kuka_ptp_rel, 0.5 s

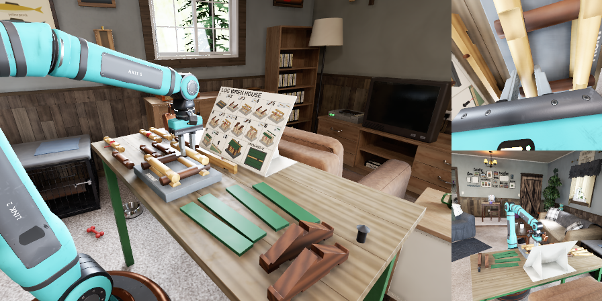R joints -13 -15 121 1 73 -77, 483 101 88, 0 1 -100, -100 0 0, 28. Camera 77 -614 405, 59 72 -37, 77 -64 -2

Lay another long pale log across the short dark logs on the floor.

PTP_REL {A1 -0.05, A2 0.03, A3 0.37, A4 0.00, A5 -0.40, A6 0.05}
GRIP(25.3)
